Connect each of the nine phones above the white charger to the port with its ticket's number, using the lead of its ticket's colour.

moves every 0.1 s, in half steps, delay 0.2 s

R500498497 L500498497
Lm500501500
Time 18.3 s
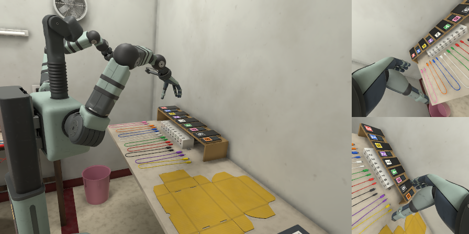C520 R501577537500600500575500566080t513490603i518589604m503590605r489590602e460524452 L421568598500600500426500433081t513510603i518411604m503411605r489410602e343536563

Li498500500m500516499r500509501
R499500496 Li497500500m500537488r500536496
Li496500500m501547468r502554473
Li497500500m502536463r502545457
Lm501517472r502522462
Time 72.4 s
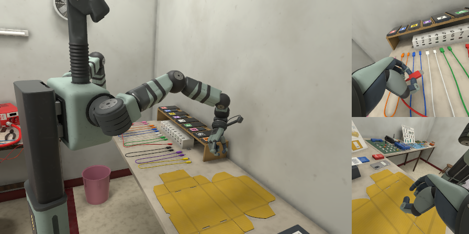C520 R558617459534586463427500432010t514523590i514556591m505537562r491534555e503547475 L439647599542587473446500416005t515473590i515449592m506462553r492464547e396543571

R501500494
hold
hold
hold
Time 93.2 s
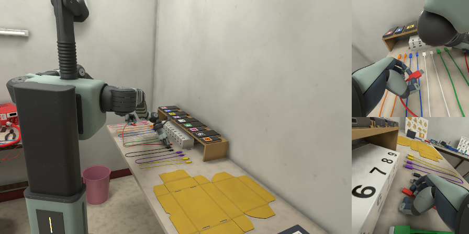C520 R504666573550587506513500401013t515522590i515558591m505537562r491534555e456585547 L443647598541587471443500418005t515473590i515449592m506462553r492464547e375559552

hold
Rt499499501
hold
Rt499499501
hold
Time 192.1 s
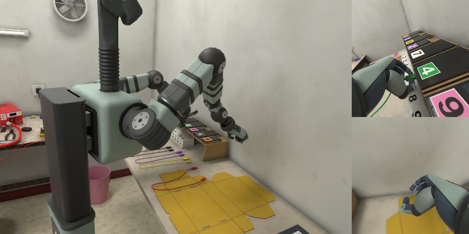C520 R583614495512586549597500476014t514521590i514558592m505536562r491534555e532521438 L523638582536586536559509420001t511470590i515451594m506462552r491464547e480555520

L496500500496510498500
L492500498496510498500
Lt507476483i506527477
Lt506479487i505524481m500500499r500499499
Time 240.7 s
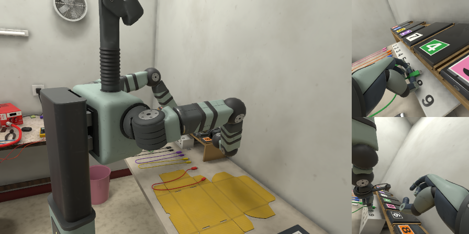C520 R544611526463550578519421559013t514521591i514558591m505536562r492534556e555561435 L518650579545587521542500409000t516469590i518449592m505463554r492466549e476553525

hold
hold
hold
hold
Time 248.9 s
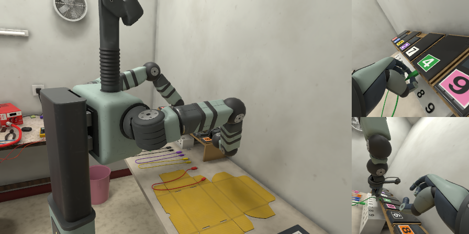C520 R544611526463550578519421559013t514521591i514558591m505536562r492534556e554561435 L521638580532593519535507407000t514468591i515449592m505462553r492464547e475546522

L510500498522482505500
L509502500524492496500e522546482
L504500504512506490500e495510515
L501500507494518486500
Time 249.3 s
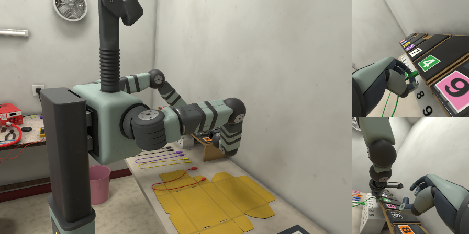C520 R544611526463550578519421559013t514521591i514558591m505536562r492534556e554561435 L521639580524591534545521413000t514468591i515449592m505462553r492464547e481553516

L501496507479522487500
L501494507472522493500
L502492505468518497500
L504490502467508499500
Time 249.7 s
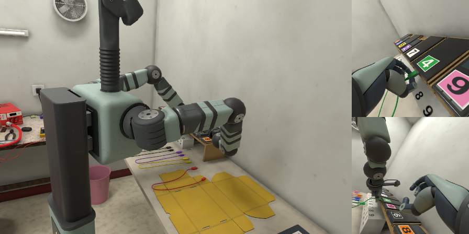C520 R544611526463550578519421559013t514521591i514558591m505536562r492534556e554561435 L521639580534591524536511407000t513468590i515449592m505462553r492464547e477549522

L505492498474494503500
L506494496485484504500
L507498495505484503500
L505500494524490501500
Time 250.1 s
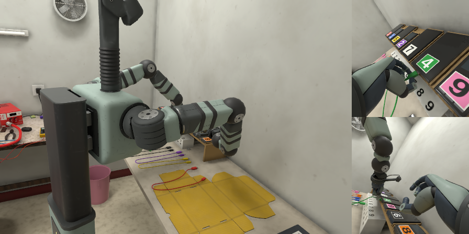C520 R544611527463550578519422559013t514521591i514558591m505536562r492534556e555561435 L521638580534594505533493406000t512468591i515449592m505462553r492464547e470544528

L504498496526500502500
L504498497517506502500
L504498500509506500500
hold
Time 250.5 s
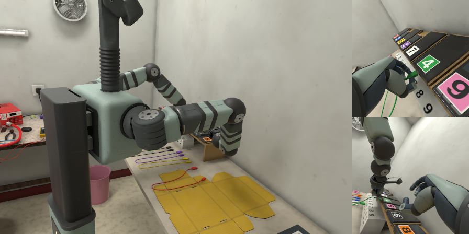C520 R544611526463550578519421559013t514521591i514558591m505536562r492534556e554561435 L521638580531593519539506408000t512468590i515449592m505462553r492464547e475547524

hold
hold
L505498498501486498500
L508498497501476498500
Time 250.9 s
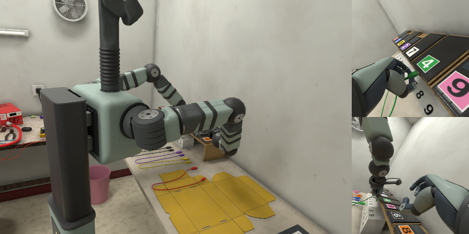C520 R544611526463550578519421559013t514521591i514558591m505536562r492534556e554561435 L521638580531593520538508408000t512468590i515449592m505462553r492464547e476548523

L510498498501480498500
L510498498501488498500
L512496499501494498500t509478481i506524481
L513496502501496498500
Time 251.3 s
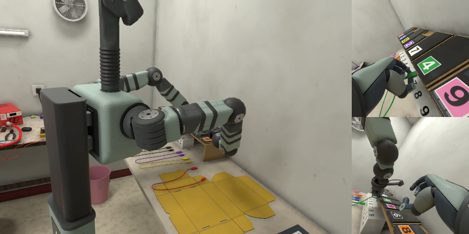C520 R544611526463550578519422559013t514521591i514558591m505536562r492534556e554561435 L522639580528593525550508414000t510467589i515448592m505462553r492464547e478552521

L513494502501496498500
hold
L511496501
L509496500501502498500
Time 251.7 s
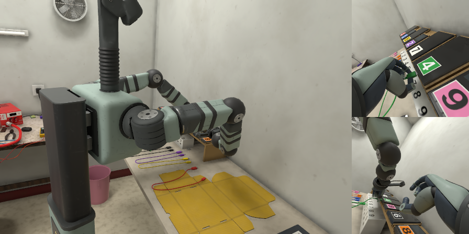C520 R544611526463550578519421559013t514521591i514558591m505536562r492534556e554561435 L522639580527593526554507416000t509466589i515449592m505462553r492464547e479554520

hold
hold
hold
hold
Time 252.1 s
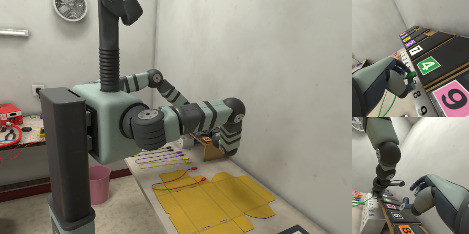C520 R544611526463550578519421559013t514521591i514558591m505536562r492534556e554561435 L522639580528593525553507416000t510466589i515449592m505462553r492464547e479554520

Lt510478482i506524482
hold
hold
L510496503
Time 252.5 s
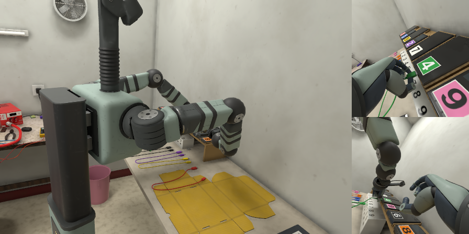C520 R544611526463550578519421559013t514521591i514558591m505536562r492534556e554561435 L522639580528593525553507416000t510466589i515449592m505462553r492464547e479554520

hold
hold
hold
hold
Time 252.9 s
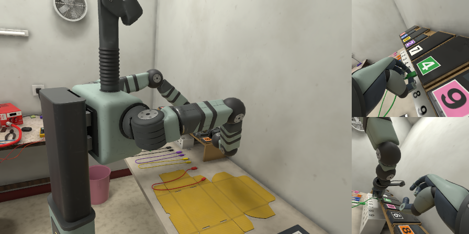C520 R544611526463550578519421559013t514521591i514558591m505536562r492534556e554561435 L522639580528593525553507416000t511467589i515449592m505462553r492464547e479554520

hold
hold
hold
hold
hold
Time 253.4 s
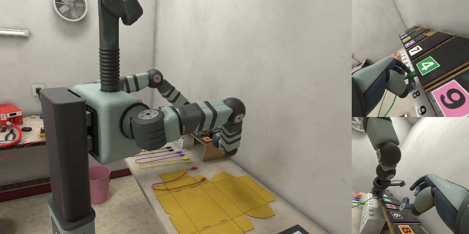C520 R544611526463550578519421559013t514521591i514558591m505536562r492534556e555561435 L523639580528593525553507416000t512467589i515449592m505462553r492464547e479554520

hold
hold
hold
hold
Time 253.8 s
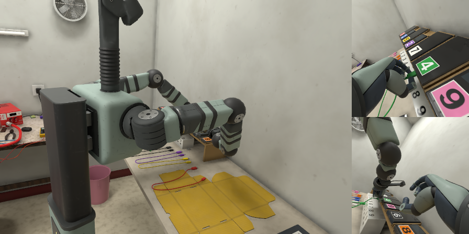C520 R544611526463550578519421559013t514521591i514558591m505536562r492534556e555561435 L523639580528593525553507416000t512467589i515449592m505462553r492464547e479554520

L505498503505492503500
L504498504509484504500
L507496504503488499500
L508494502495494493500
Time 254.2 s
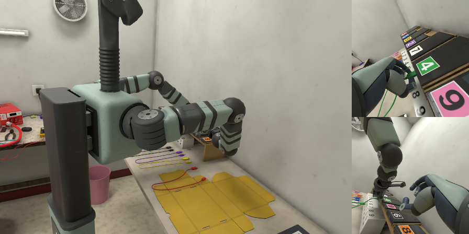C520 R544611526463550578519421559013t514521591i514558591m505536562r492534556e555561435 L523639580525593528557510418000t512467589i515449592m505462553r492464547e480555519

L508494502491498491500t509477483
L508496502493498492500
L510498503499498497500
L509498504507498504500
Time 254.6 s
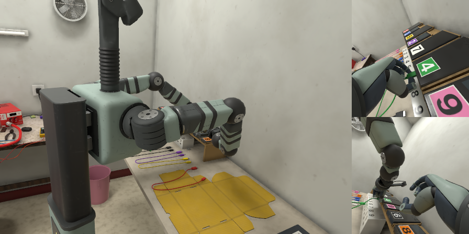C520 R544611526463550578519421559013t514521591i514558591m505536562r492534556e555561435 L523639580527593526561504421000t511467589i515449592m505462553r492464547e481557519

hold
L511496505
L511496505503498499500
Lt508477483
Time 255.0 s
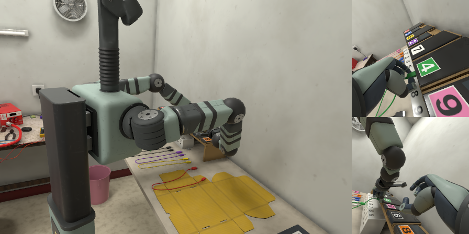C520 R544611526463550578519421559013t514521591i514558591m505536562r492534556e554561435 L523639580525593528562506422000t511467589i515449592m505462553r492464547e481558518

hold
hold
L507498508509502504500
L506498510516502508500
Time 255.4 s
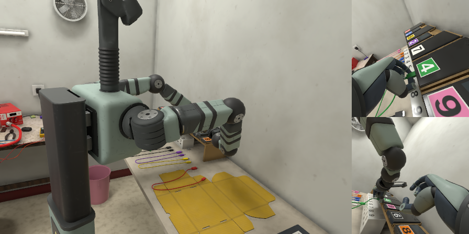C520 R544611526463550578519421559013t514521591i514558591m505536562r492534556e554561435 L523639581525593528563507423000t510467589i515449592m505462553r492464547e482559518

L509498509507500504500
L510496507497498496500
L510498507491498491500
L510498507491500491500
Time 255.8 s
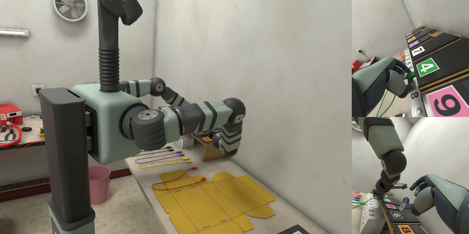C520 R544611526463550578519421559013t514521591i514558591m505536562r492534556e554561435 L523639581522592532563512423000t510467589i515449592m505462553r492464547e483562516

L510500507501500498500
L512500508507498504500
L512500508507498504500
hold
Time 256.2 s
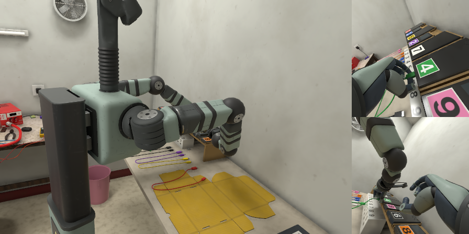C520 R544611526463550578519421559013t514521591i514558591m505536562r492534556e554561435 L524639581524592530564508424000t509467589i515449592m505462553r492464547e482561517

L511498510
hold
hold
L508498506
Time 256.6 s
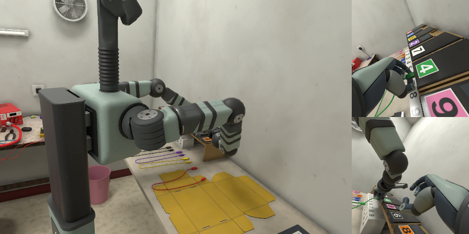C520 R544611526463550578519421559013t514521591i514558591m505536562r492534556e554561435 L524639581522592532565510425000t508467589i515449592m505462553r492464547e484564516

L507498508
L506500510505496503500
L505500512507492504500
L508500511501494498500
L509498509495498493500
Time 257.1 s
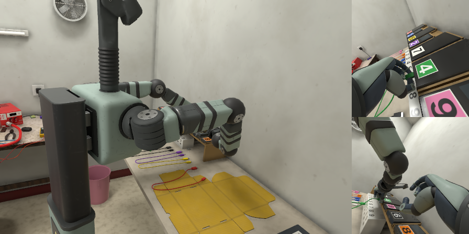C520 R544611526463550578519421559013t514521591i514558591m505536562r492534556e554561435 L524639581521592533566512426000t508467588i515449592m505462553r492464547e484566515

L509498509491498491500
L510500507493498492500
L509502509501500498500
L511502510507500504500
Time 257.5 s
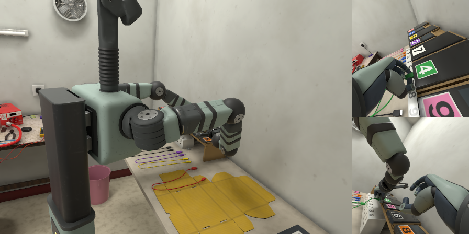C520 R544611526463550578519421559013t514521591i514558591m505536562r492534556e554561435 L524639581522593531569507428000t507466588i515449592m505462553r492464547e484567515

Lt511478484i506524481
L510496507504500502500
L508496506
hold
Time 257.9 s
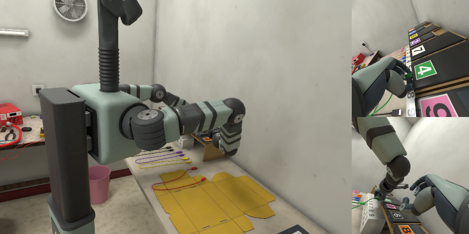C520 R544611526463550578519421559013t514521591i514558591m505536562r492534556e554561435 L525639582521592532570509430000t507465587i515450591m505462553r492464547e485570514

L508498506501502498500
hold
L505498507502500501500
L503498513504492502500
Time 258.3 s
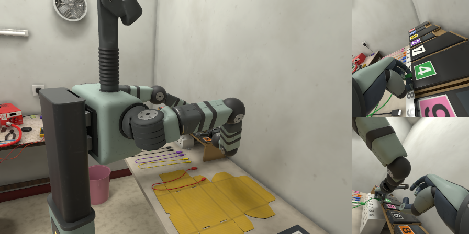C520 R544611526463550578519421559013t514521591i514558591m505536562r492534556e554561435 L525639582520592533571509430000t506465587i515450591m505462553r492464547e485572513

L504500513506486501500
L507498508504486500500
L509496504497492496500t513480488i505522483e496528500
L509496504492498494500
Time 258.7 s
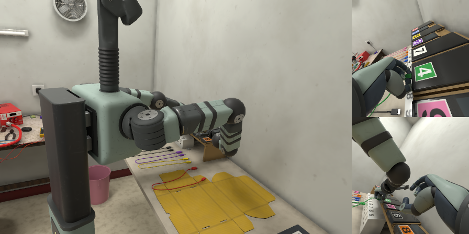C520 R544611526463550578519421559013t514521591i514558591m505536562r492534556e554561435 L525639583517592536576511436000t504464586i515451591m505462553r492464547e485581511

L510496503491500491500
L512498504495500493500
L513498506502500501500
L510498507506502505500
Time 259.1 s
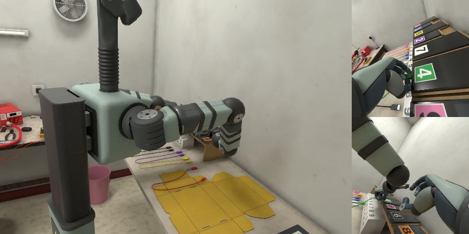C520 R544611526463550578519421559013t514521591i514558591m505536562r492534556e554561435 L525639583519593532579505440000t504463586i516451591m505462553r492464547e484584511

L512498508505502503500
L513496506
L513496506502502501500
hold
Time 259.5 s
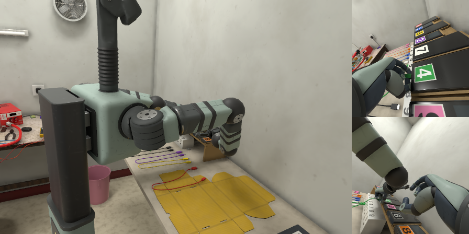C520 R544610526463550578519421559013t514521591i514558591m505536562r492534556e554561435 L525639583517592534581507441000t504463586i516451591m505462553r492464547e484584511

hold
hold
Le502494501
Le504480496
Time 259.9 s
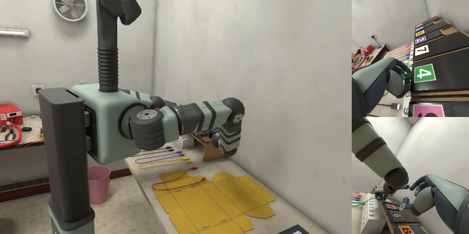C520 R544610526463550578519421559013t514521591i514558591m505536562r492534556e554561435 L525639583517593534581507442000t503463586i516451591m505462553r492464547e485584511

hold
L510498507501508498500
L504498504501518498500
L501496503500522500500
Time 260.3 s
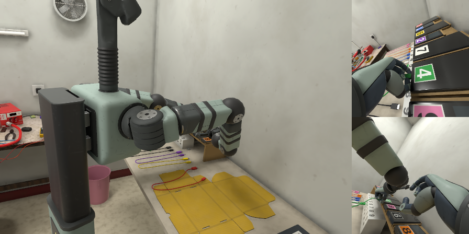C520 R544611526463550578519421559013t514521591i514558591m505536562r492534556e554561435 L525639583517592534581507442000t503463586i516451591m505462553r492464547e485581510

L498496499499524502500
L495494497500526500500
L494494495501526498500
L492494494498524499500
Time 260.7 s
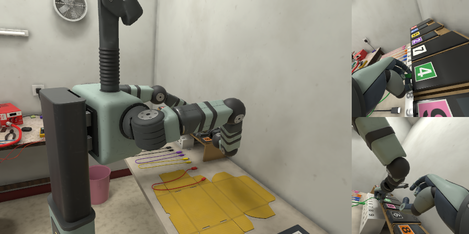C520 R545611526463550578519421559013t514521591i514558591m505536562r492534556e555561435 L525639582521593531573507432000t504463586i516451592m505462553r492464547e485569514

L488494492498522499500t512479486i505523481
L488496492498518499500
hold
Lt510478483
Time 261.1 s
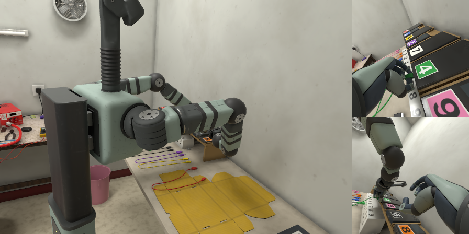C520 R545611527463550578519422559013t514521591i514558591m505536562r492534556e555561435 L524639582527593527560506420000t507465588i516450592m505462553r492464547e481556518

hold
hold
L490498497502508492500t505488493i502514492
L490498497504516484500t500500501i500501500
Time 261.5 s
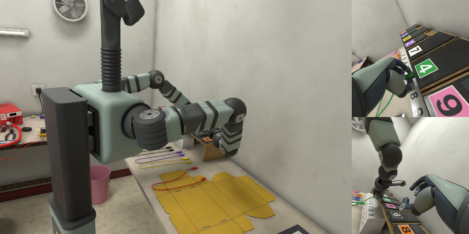C520 R545611527463550578519422559013t514521591i514558591m505536562r492534556e555560435 L524639581528593525557505418000t508465589i516450592m505462553r492464547e480554519

L485498495503514486500t500501500i499500500
L479500492501508489500i500500499
L478502491502506492500i500500499
L479502492501506494500t500500499
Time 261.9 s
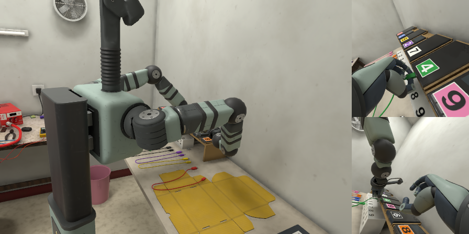C520 R545611526463550578519421559013t514521591i514558591m505536562r492534556e555560435 L523639581538589524550502413000t508468590i515448594m505462553r492464547e477549522

L481502493501506494500t500504500i500497499
L484502492501506494500i500496499
L489500495t501504500i500497499m500500501r500501501
L495498497t503503501i499500500m500501505r500501504
